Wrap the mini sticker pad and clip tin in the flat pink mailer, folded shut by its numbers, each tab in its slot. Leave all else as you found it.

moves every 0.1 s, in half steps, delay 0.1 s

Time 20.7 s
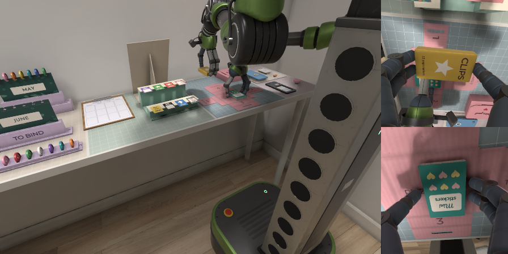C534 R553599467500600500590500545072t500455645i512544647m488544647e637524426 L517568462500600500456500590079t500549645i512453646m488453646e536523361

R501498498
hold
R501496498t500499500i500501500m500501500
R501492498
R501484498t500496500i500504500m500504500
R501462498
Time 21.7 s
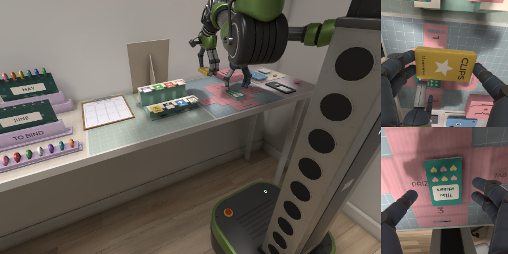C534 R553591467500600500590500545081t500451645i512548647m488548647e638524425 L517568462500600500456500590079t500549645i512453646m488453646e536523361

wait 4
R500500497
hold
R498498499
hold
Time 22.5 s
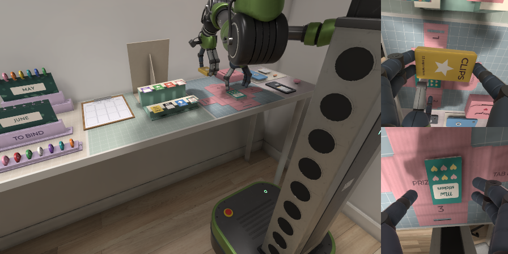C534 R553590467500600500590500545081t500450645i512548647m488548647e638524425 L517568462500600500456500590079t500549645i512453646m488453646e536523361

hold
R501500498
hold
Rt500499500i500502500m500502500
Rt500492501i500508501m500508501
Rt500484502i500516501m500516501
Rt500478500i500522500m500522500
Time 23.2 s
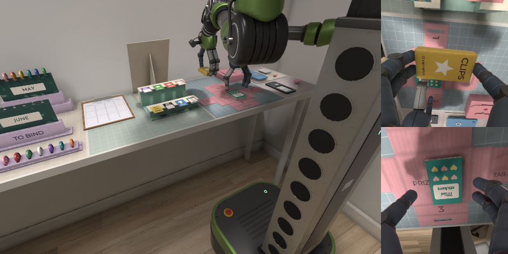C534 R553590467500600500590500545084t500449646i512550647m488550647e638524425 L517568462500600500456500590079t500549645i512453646m488453646e536523361

Ri500516499m500516499
Rt500489498i500511498m500511498
Rt500495499i500505499m500505499
hold
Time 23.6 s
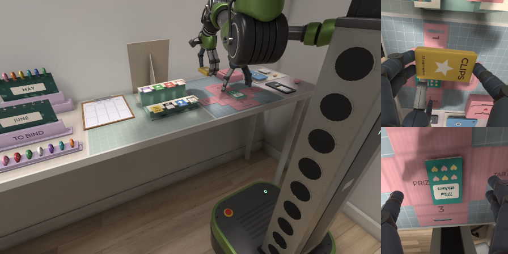C534 R553590467500600500590500545126t500427646i512571647m488571647e638524425 L517568462500600500456500590079t500549645i512453646m488453646e536523361

hold
R510496520501474498500t500502501i500498501m500498501
R517494540504450495500t500506502i500495502m500495502
R521492556505432494500t500505500i500495500m500495500
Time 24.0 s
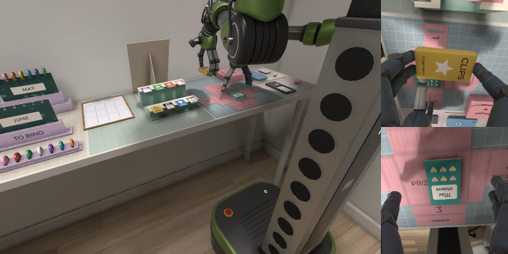C534 R553590469501600500586499551126t500426646i512573647m488574647e637524425 L518568462500600500456500590079t500549645i512453646m488453646e536523361

R518492556505426494500t500508499i500492499m500492499
R517494550504424495500t500508499i500491499m500491499
R515494544505424496500t500502500i500499500m500499500
R510496537508424499500t500502500i500499500m500499500
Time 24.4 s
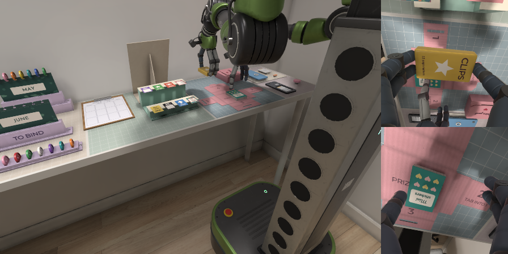C534 R557589478503600504557495582111t500435646i512563647m488564647e629524431 L517569462500600500456500590079t500549645i512453646m488453646e536523361

R505496534513424502500t500509500i500491500m500491500
R498498533517424508500t500511500
R493498532520426513500t500511500i500489500m500489500 L507502498
R493500530523426512500t500503500i500501500m500501500 L530524497
